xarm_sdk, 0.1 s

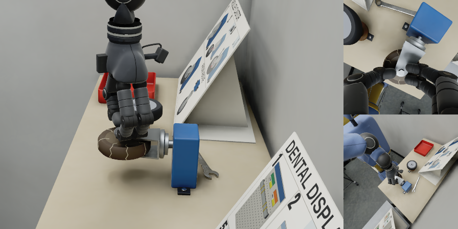R 599 -123 100, 0 1 -100, 42 -91 -1, 19, tips 0 -21 159, 15 20 160, -15 20 160. Base. Camera 655 -966 494, 4 92 -39, 100 -2 4
arm.set_servo_cartesian([599.2, -123.1, 99.9, -179.3, 0.0, 24.7])
arm.set_gripper_position(104)
arm.move_thumb(0.0, -21.5, 158.6)
arm.move_index(15.2, 19.7, 160.2)
arm.move_middle(-15.2, 19.8, 159.9)
base.move(0.0, 0.0, 0.0)

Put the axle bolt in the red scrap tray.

arm.set_servo_cartesian([599.5, -123.6, 103.0, -179.6, -0.2, 22.2])
arm.set_gripper_position(105)
arm.move_thumb(0.0, -22.0, 159.1)
arm.move_index(15.2, 19.3, 160.1)
arm.move_middle(-15.2, 19.5, 160.2)
